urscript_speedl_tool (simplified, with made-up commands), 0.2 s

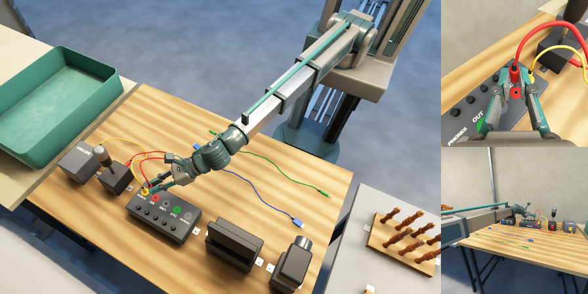R -218 823 413, -87 42 -24, -26 0 96, 13. Base. Camera 954, -1 83 56, 100 1 0

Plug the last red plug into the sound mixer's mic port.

speedl(in_tool([-0.060, 0.001, 0.028, 0.00, 0.00, 0.00]), a=5)
rq_move(255)
set_base([0.000, 0.000, 0.00])
